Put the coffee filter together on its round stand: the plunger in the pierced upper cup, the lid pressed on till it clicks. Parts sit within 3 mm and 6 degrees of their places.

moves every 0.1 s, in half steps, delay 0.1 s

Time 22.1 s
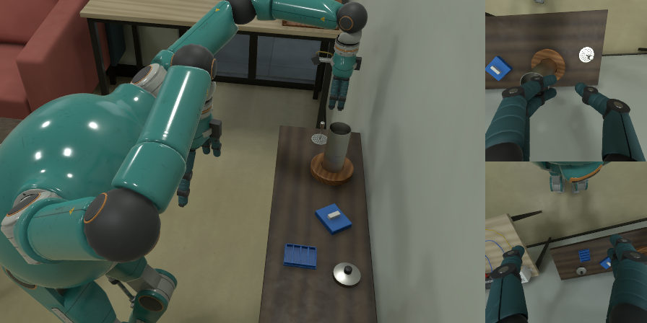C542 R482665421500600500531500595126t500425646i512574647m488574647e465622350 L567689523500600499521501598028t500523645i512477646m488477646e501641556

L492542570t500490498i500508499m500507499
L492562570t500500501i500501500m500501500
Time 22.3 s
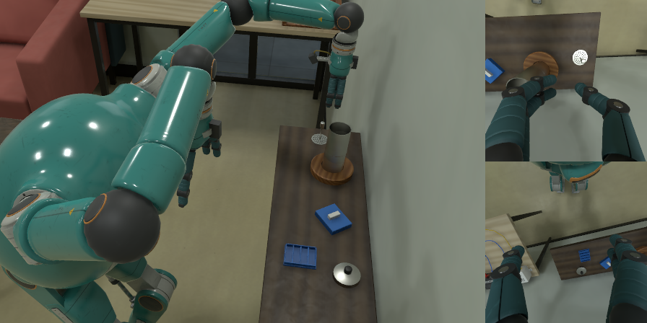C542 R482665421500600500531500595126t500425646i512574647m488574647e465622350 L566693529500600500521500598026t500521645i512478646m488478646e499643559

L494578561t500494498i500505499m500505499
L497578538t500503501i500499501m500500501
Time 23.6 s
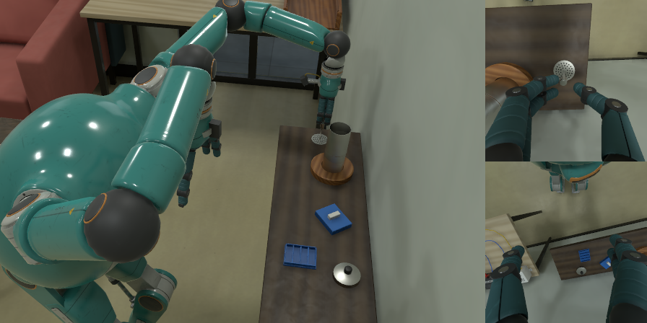C542 R482665421500600500531500595126t500425646i512574647m488574647e465622350 L565718541500600500521500598021t500519645i512482647m488481647e495651565

L500512500t500499500i500501500m500501500
L500504500t500498500i500502500m500502500
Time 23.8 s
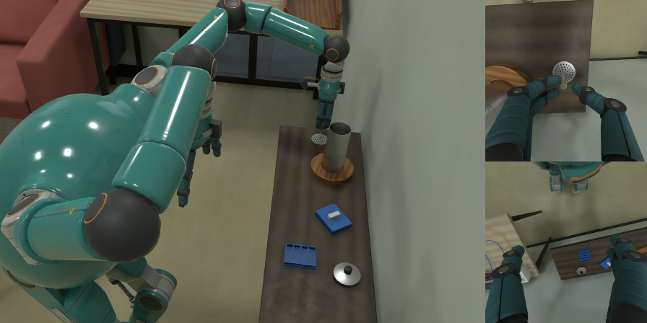C542 R482665421500600500531500595126t500425646i512574647m488574647e465622350 L565721541500600500521500598017t500517645i512484646m488483646e495651565

hold
Lt500497501i500504501m500504501
Lt500497501
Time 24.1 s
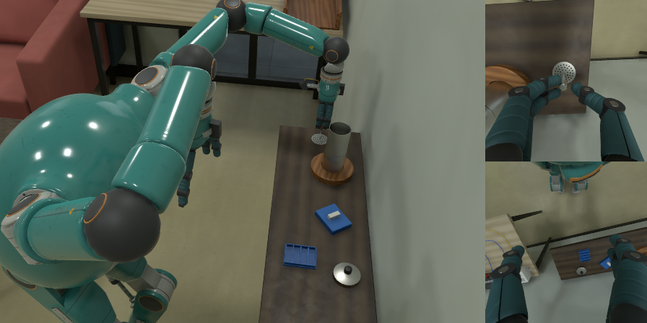C542 R482665421500600500531500595126t500425646i512574647m488574647e465622350 L565721541500600500521500598014t500516645i512485646m488485646e495651565

Lt500496500i500505500m500504500
Lt500495500i500506500m500506500
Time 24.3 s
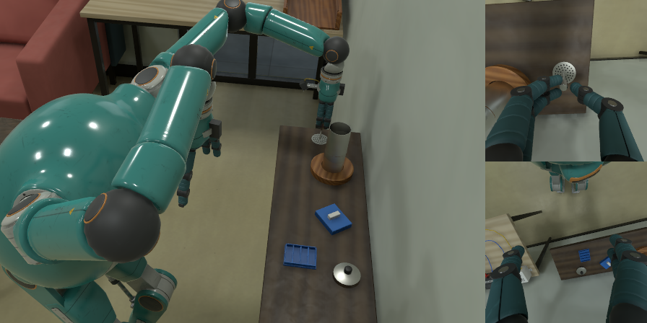C542 R482665421500600500531500595126t500425646i512574647m488574647e465622350 L565721541500600500521500598010t500514645i512487647m488486647e495651565

Lt500495500i500506500m500506500
Lt500501500i500506500m500505500
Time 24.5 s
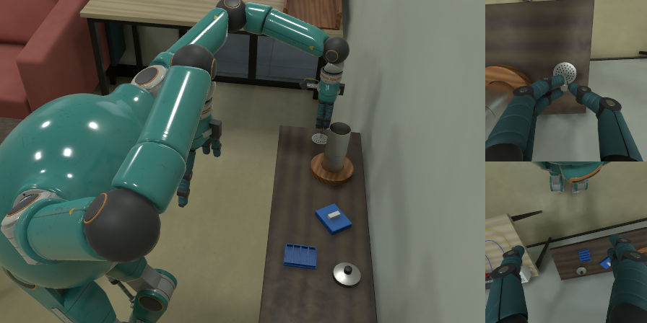C542 R482665421500600500531500595126t500425646i512574647m488574647e465622350 L565721541500600500521500598005t500512645i512490647m488489647e495651565

Lt500498498i500503498m500502498
Lt500496498m500501498
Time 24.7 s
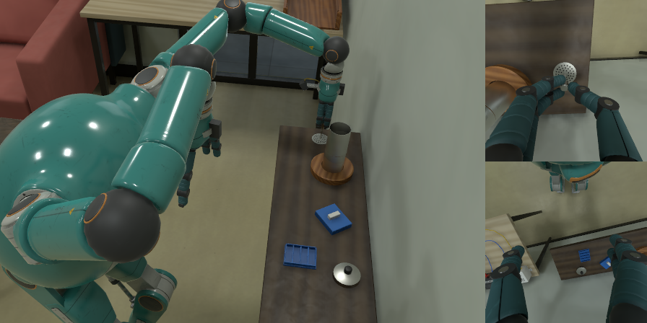C542 R482665421500600500531500595126t500425646i512574647m488574647e465622350 L565721541500600500521500598003t500512646i512492648m488491648e495651565

L500488500i500500499
L500466500
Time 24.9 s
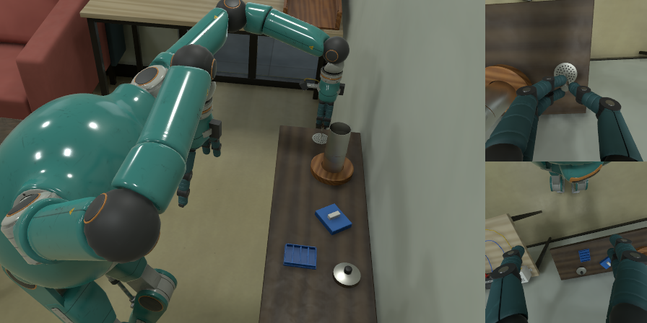C542 R482665421500600500531500595126t500425646i512574647m488574647e465622350 L565721541500600500521500598003t500512645i512492647m488491646e495651565

L500440500t500497499i500502499
L500414500
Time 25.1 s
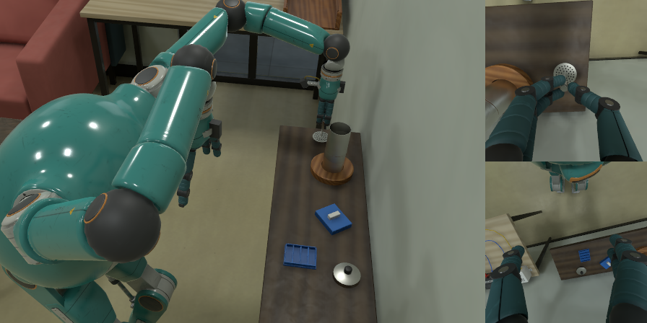C542 R482665421500600500531500595126t500425646i512574647m488574647e465622350 L565718541500600500521500598003t500511645i512491647m488490646e495651565

L502398499
L502392496
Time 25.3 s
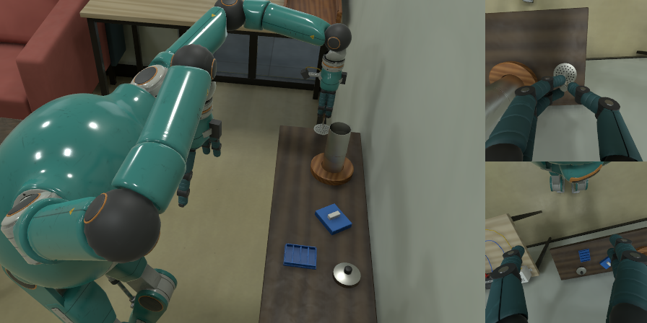C542 R482665421500600500531500595126t500425646i512574647m488574647e465622350 L565709541500600500521500598003t500511645i512491647m488490646e494650565

L502394483e512470480
L506398465e519462470
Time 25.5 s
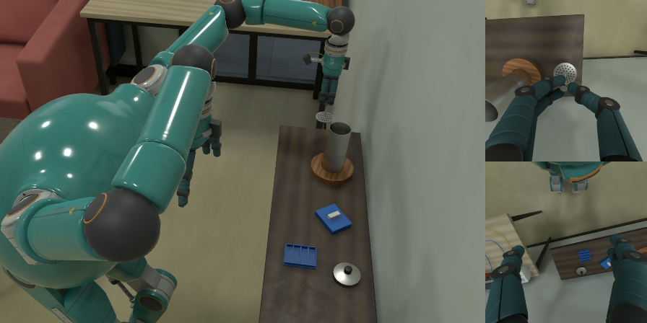C542 R482665421500600500531500595126t500425646i512574647m488574647e465622350 L565698541500600500521500598003t500511645i512491647m488490646e495648564

L506414447
L508440435
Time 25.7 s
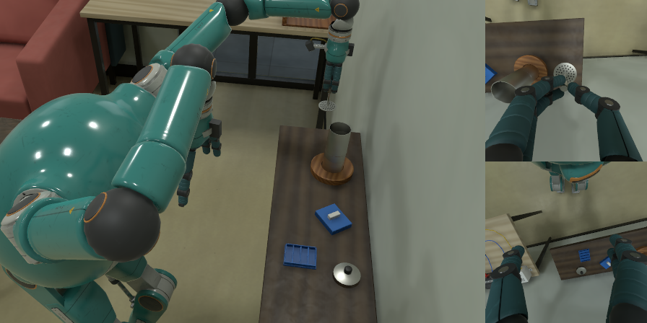C542 R482665421500600500531500595126t500425646i512574647m488574647e465621350 L565686537500600499522501598003t500511645i512491647m488490646e497644561

L509462434
L507480444
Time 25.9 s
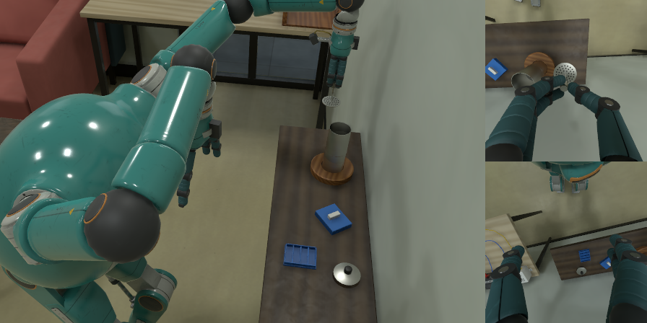C542 R482665421500600500531500595126t500425646i512574647m488574647e465622350 L566679530500600500521500598003t500511645i512491647m488490646e500641557

L507488444
L508490433
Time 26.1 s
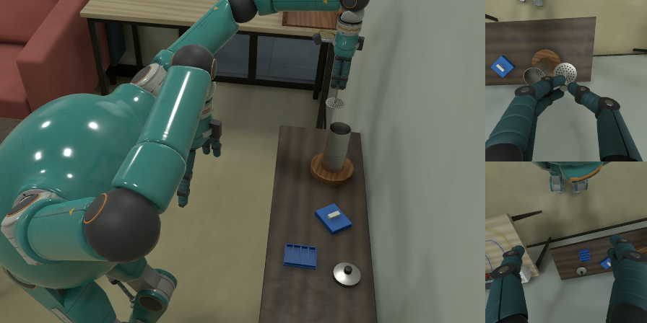C542 R482665421500600500531500595126t500425646i512574647m488574647e465622350 L567677524500600500521500598003t500511645i512491647m488490646e502639554

L509496427
L508504430
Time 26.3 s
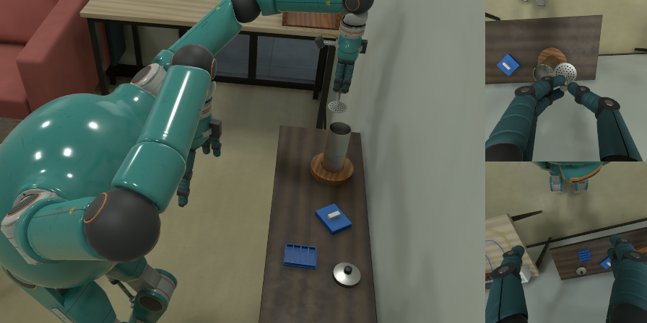C542 R482665421500600500531500595126t500425646i512574647m488574647e465622350 L568675517500600500521500598003t500511645i512491647m488490646e504637551

L506514447
L504520469
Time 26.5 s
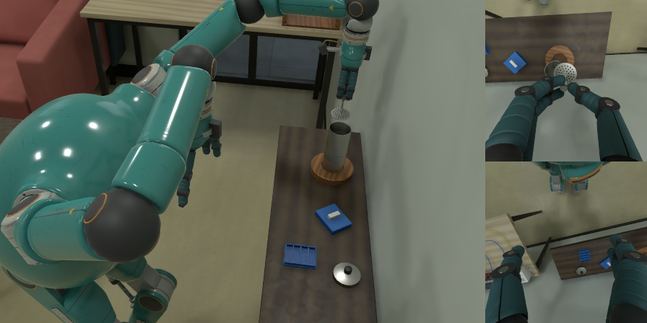C542 R482665421500600500531500595126t500425646i512574647m488574647e465622350 L569676509500600500521500598003t500511645i512491647m488490646e507636547

L501520489
Le498498501
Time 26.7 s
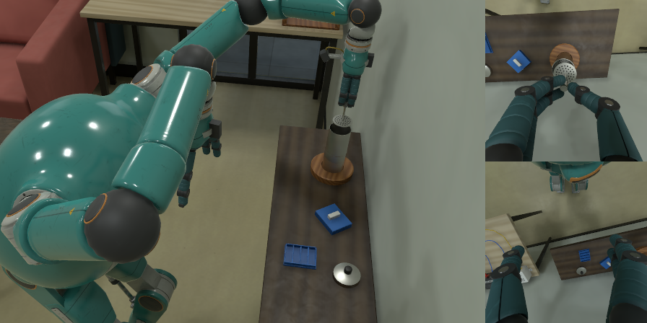C542 R482665421500600500531500595126t500425646i512574647m488574647e465622350 L569678506500600500521500598003t500511645i512491647m488490646e508636545

L500502500
hold
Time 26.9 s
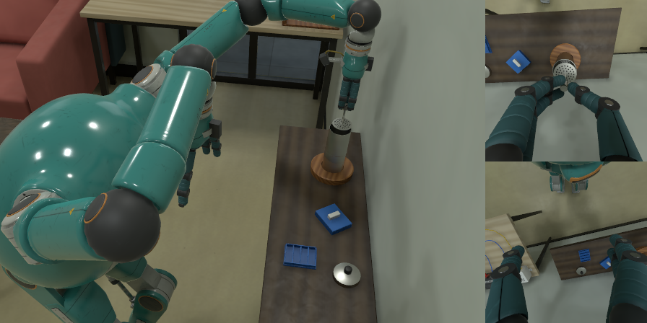C542 R482665421500600500531500595126t500425646i512574647m488574647e465622350 L569679505500600500521500598003t500511645i512491647m488490646e508636545

hold
L500506503497500502500
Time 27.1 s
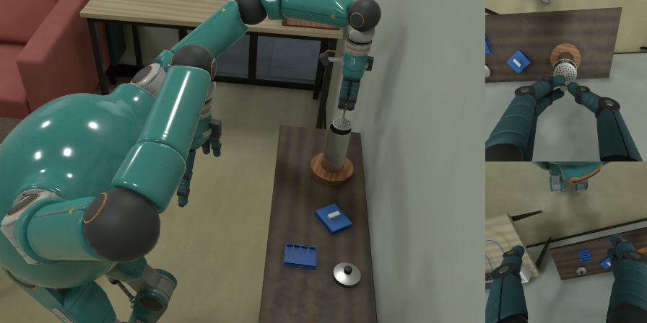C542 R482665421500600500531500595126t500425646i512574647m488574647e465622350 L569679505500600500521500598003t500511645i512491647m488490646e508636545

L497514502495500504500
L497514502
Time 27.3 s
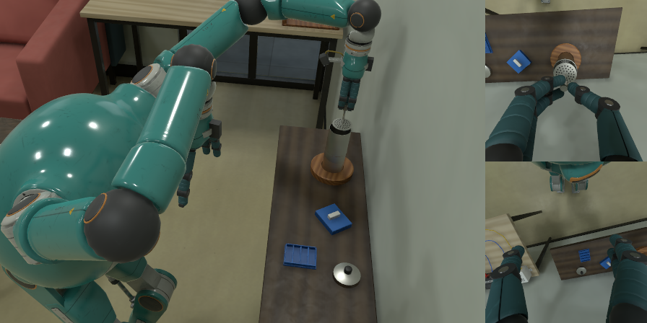C542 R482665421500600500531500595126t500425646i512574647m488574647e465622350 L569680505499600499521501598003t500511645i512491647m488490646e508636545

L500512500
L500514500
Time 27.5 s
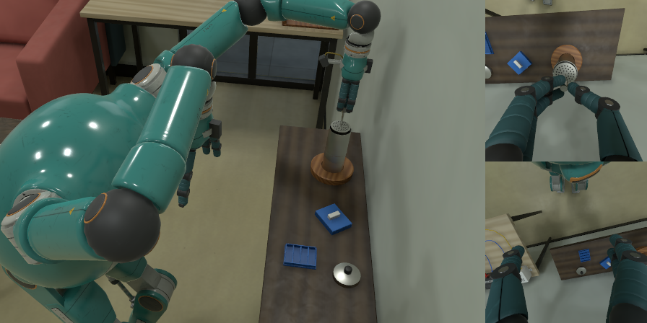C542 R482665421500600500531500595126t500425646i512574647m488574647e465622350 L569681506498600498521502598003t500511645i512491647m488490646e508637546

L500518500501500502500
L500528500
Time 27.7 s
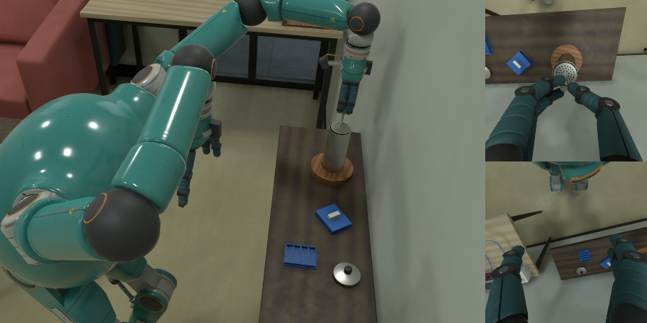C542 R482665421500600500531500595126t500425646i512574647m488574647e465622350 L569683505498600498521502598003t500511645i512491647m488490646e508637546

L500538500
L500546500
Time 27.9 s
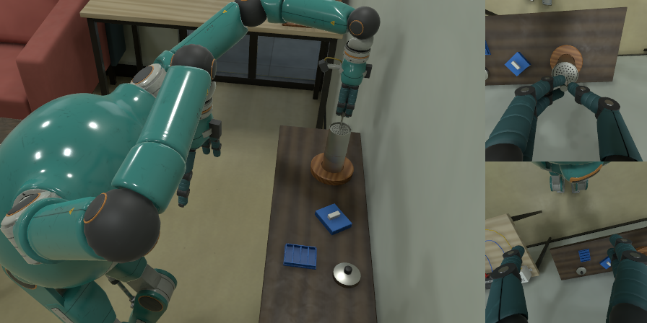C542 R482665421500600500531500595126t500425646i512574647m488574647e465622350 L569686505497600498521502598003t500511645i512491647m488490646e508638546

L500548500
L501542502
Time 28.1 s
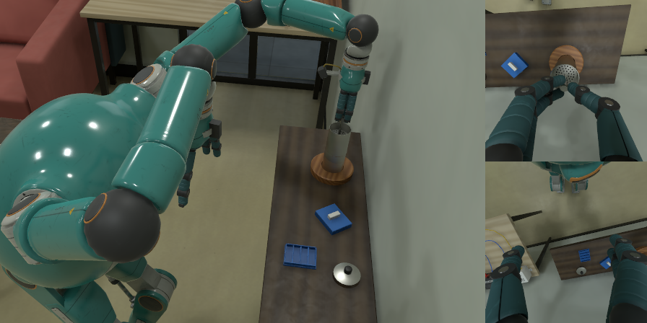C542 R482665421500600500531500595126t500425646i512574647m488574647e465622350 L569690505497600498521502598003t500511645i512491647m488490646e508639547

L501534502
L500524500
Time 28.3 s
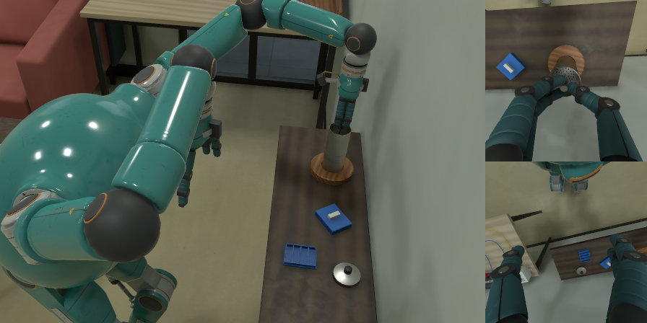C542 R482665421500600500531500595126t500425646i512574647m488574647e465622350 L569695506497600499521502598003t500511645i512491647m488490646e509641548

L499516498
hold
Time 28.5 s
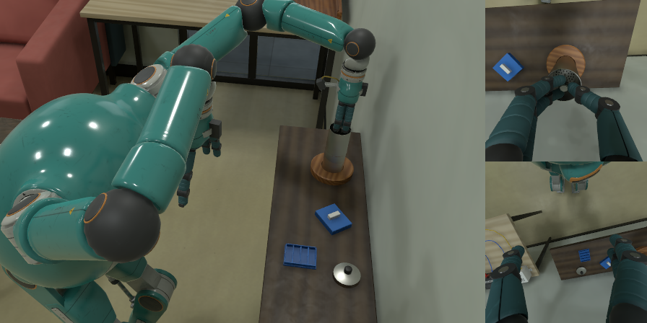C542 R482665421500600500531500595126t500425646i512574647m488574647e465622350 L569698506498600499521502598003t500511645i512491647m488490646e509642548

hold
hold
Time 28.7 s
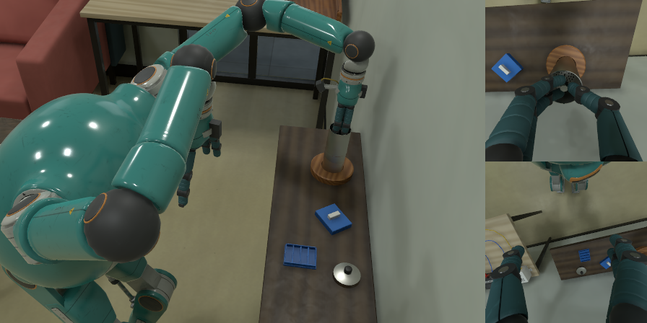C542 R482665421500600500531500595126t500425646i512574647m488574647e465622350 L569699506497600499521502598003t500511645i512491647m488490646e509642549

L500498500t500499499i500502499
L500496500t500501500i500499500m500499500
L500494500t500504500i500495500m500496500
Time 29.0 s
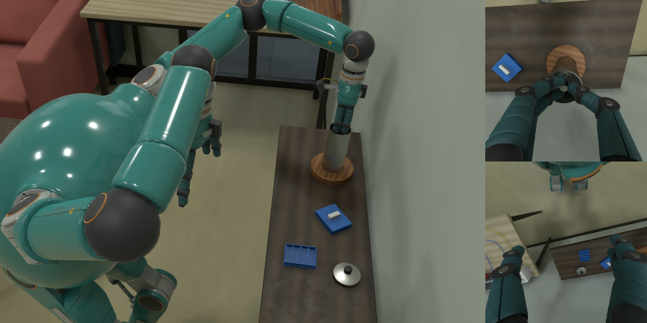C542 R482665421500600500531500595126t500425646i512574647m488574647e465622350 L569699506498600498521502598003t500511645i512491647m488490646e509642549

L500488500t500505500i500494500m500495500
L499474498i500495500e496486495
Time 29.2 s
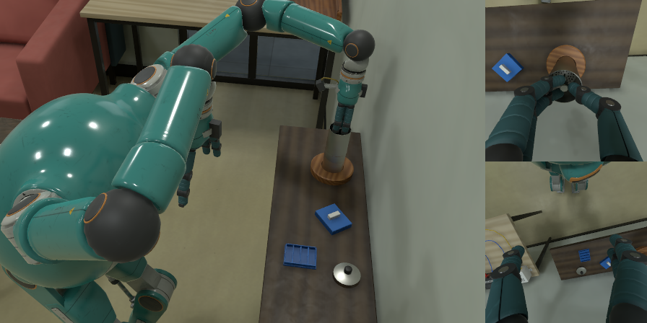C542 R482665421500600500531500595126t500425646i512574647m488574647e465622350 L569698506498600498521502598006t500512645i512490647m488489646e509642549

L498460491t500504500i500495500m500496500
L499458470t500507500i500492500m500493500
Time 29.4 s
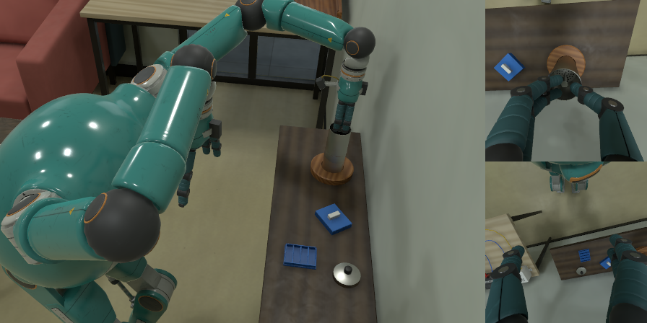C542 R482665421500600500531500595126t500425646i512574647m488574647e465622350 L569696505498600498521502598012t500515645i512486647m488486646e508641548

L499468444
L498492420
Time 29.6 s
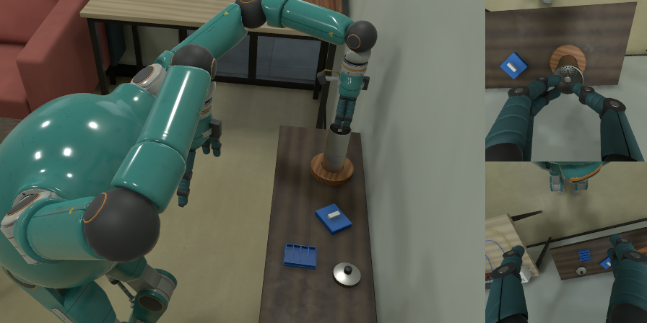C542 R482665421500600500531500595126t500425646i512574647m488574647e465621350 L569691503498600498521502598018t500518645i512483647m488483646e509639546

L496516404
L496534401
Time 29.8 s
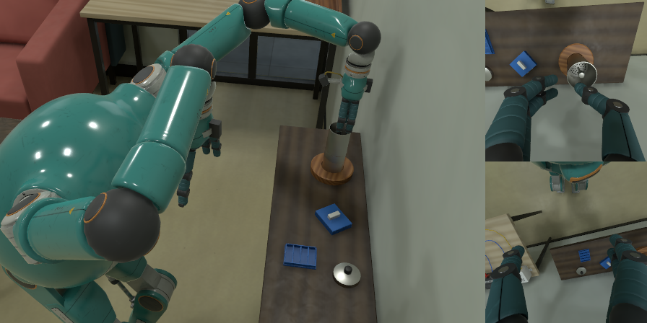C542 R482665421500600500531500595126t500425646i512574647m488574647e465621350 L569690495498600498521502598026t500522645i512479647m488479646e512637541

L496540401499500498500e529494439
L496540401
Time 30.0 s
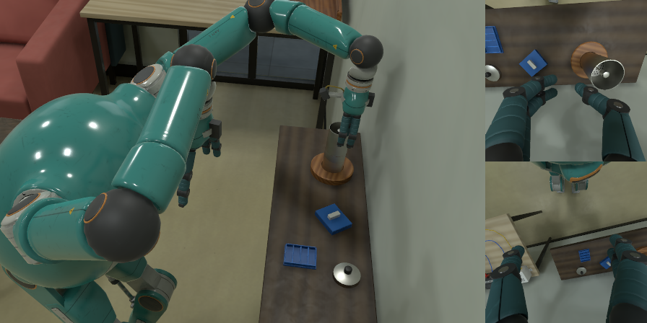C542 R482665421500600500531500595126t500425646i512574647m488574647e465621350 L568693484498600499521502598027t500522645i512478647m488479646e515637535

L496540401
L496542401
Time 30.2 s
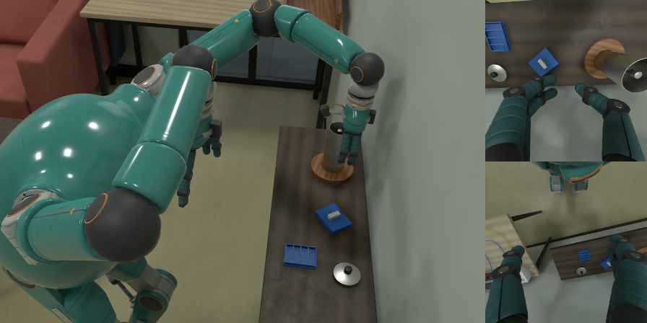C542 R482665421500600500531500595126t500425646i512574647m488574647e465622350 L568697473498600499521502598027t500522645i512478647m488479646e518636528

L496542401502500499500
L496540401
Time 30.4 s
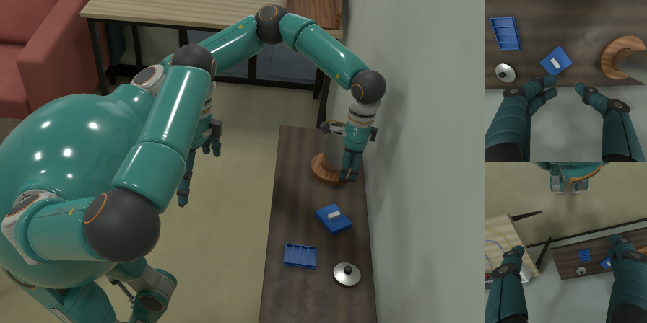C542 R482665421500600500531500595126t500425646i512574647m488574647e465622350 L568702463498600499521502598027t500522645i512478647m488479646e521638521

L496542401
L497540403499500498500
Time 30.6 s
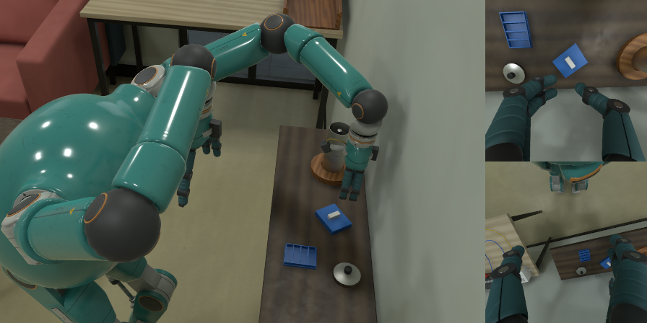C542 R482665421500600500531500595126t500425646i512574647m488574647e465622350 L567706452499600500521500598027t500522645i512478647m488479646e524639512

L497540403
L497542406
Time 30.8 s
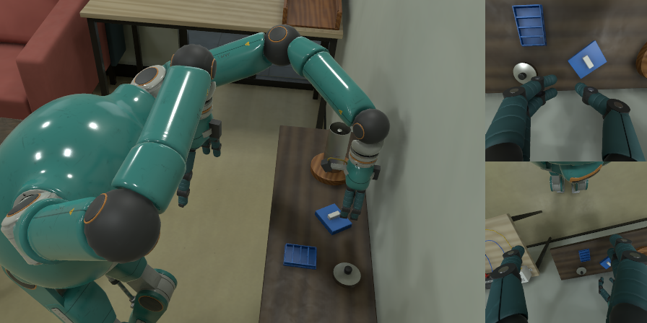C542 R482665421500600500531500595126t500425646i512574647m488574647e465622350 L567711441499600500521500598027t500522645i512478647m488479646e526642503

L496542411
L497536426
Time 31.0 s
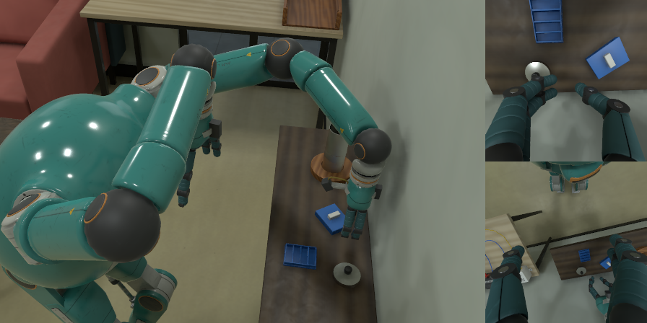C542 R482665421500600500531500595126t500425646i512574647m488574647e465622350 L567715431499600500521500598027t500522645i512478647m488479646e527645493

L499532440
L499528463
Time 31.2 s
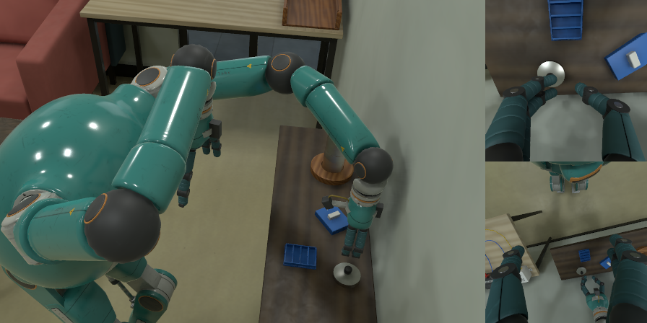C542 R482665421500600500531500595126t500425646i512574647m488574647e465622350 L567719422499600500521500598027t500522645i512478647m488479646e527649485

L498522478
L499512493
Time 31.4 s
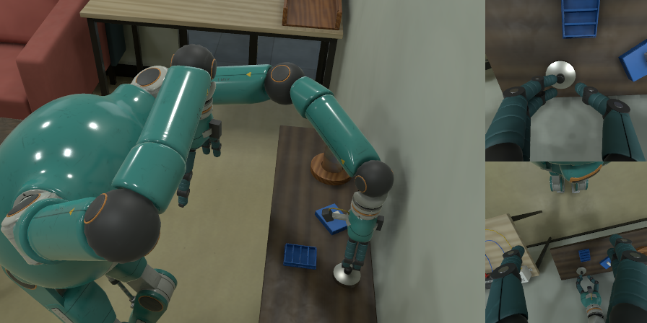C542 R482665421500600500531500595126t500425646i512574647m488574647e465622350 L567722418499600500521500598027t500522645i512478647m488479646e527652480

hold
hold
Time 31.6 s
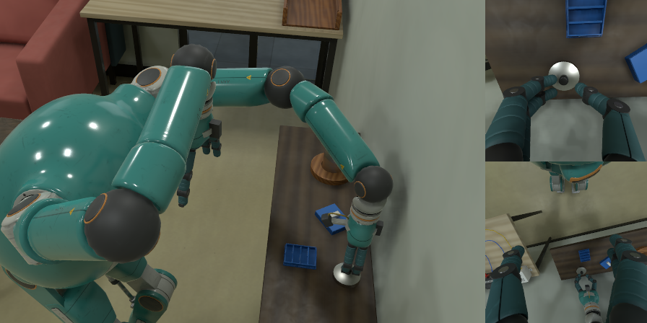C542 R482665421500600500531500595126t500425646i512574647m488574647e465622350 L566724417499600500521500598027t500522645i512478647m488479646e527653479

hold
L502516499
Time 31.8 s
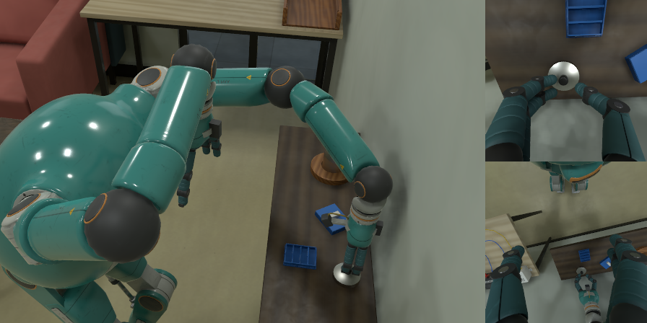C542 R482665421500600500531500595126t500425646i512574647m488574647e465622350 L566724417500600500521501598027t500522645i512478647m488479646e527653479

L500530497t500497500i500504500m500504500
L499534498t500498500i500502500m500501500
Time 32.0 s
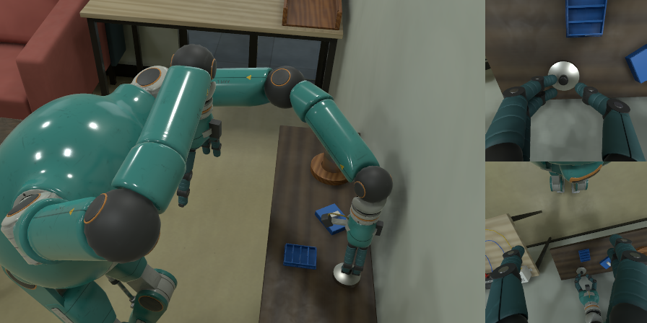C542 R482665421500600500531500595126t500425646i512574647m488574647e465622350 L567725417500600499521501598027t500522645i512478647m488479646e527653479

L500524500502498499500t500494499i500505499m500504499
L500514500t500499500i500501500m500501500
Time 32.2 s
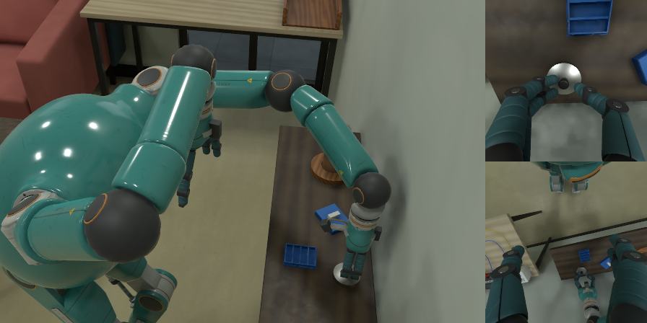C542 R482665421500600500531500595126t500425646i512574647m488574647e465622350 L567729416500600500521501598023t500521645i512480647m488481646e527655478

L499504498500500500500t500495499i500505499m500504499
Lt500500501i500501501m500501501
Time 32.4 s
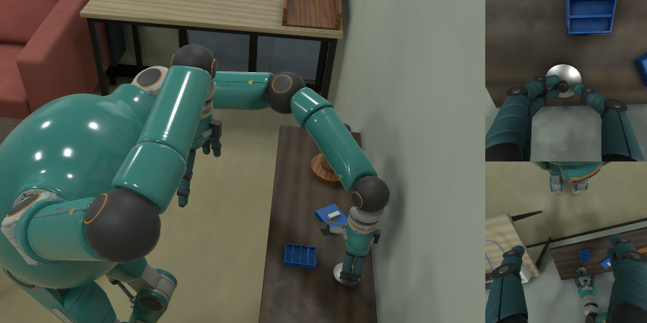C542 R482665421500600500531500595126t500425646i512574647m488574647e465622350 L567730417500600500520500598019t500518645i512482646m488482646e527656478

Lt500498500i500502500m500502500
Lt500494498i500505498m500505499
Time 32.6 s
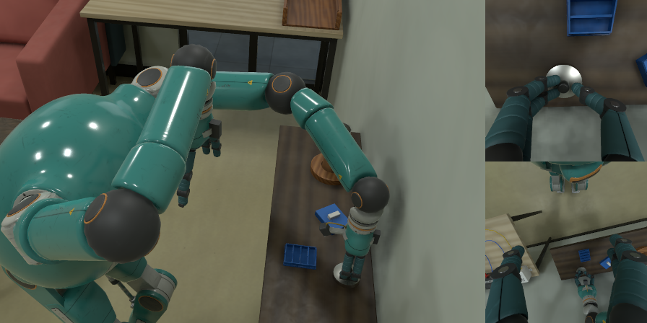C542 R482665421500600500531500595126t500425646i512574647m488574647e465622350 L566730416500600500521500598017t500517645i512484646m488483646e527656478

Lt500488496i500509497m500509497
Lt500489496i500509497m500508497
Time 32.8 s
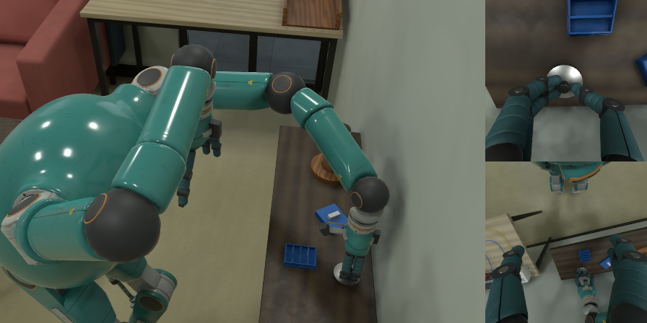C542 R482665421500600500531500595126t500425646i512574647m488574647e465622350 L566730416500600500521500598011t500514644i512486645m488486646e527656478

L501496502m500507498
L501478502t500492497i500507498m500508498
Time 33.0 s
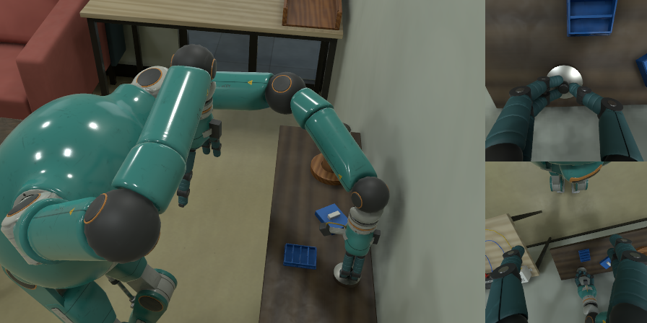C542 R482665421500600500531500595126t500425646i512574647m488574647e465622350 L566730416500600500521500598008t500512643i512487645m488487645e527656478

L501456507
L501432524i500508498e494454525
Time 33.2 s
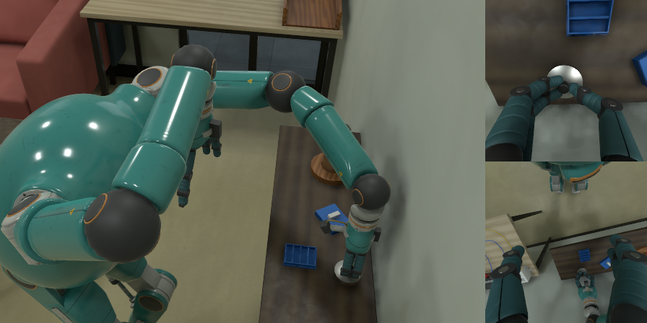C542 R482665421500600500531500595126t500425646i512574647m488574647e465622350 L567727417500600500521500598007t500512644i512488645m488487646e527655478

L502422544t500491496
L502424567
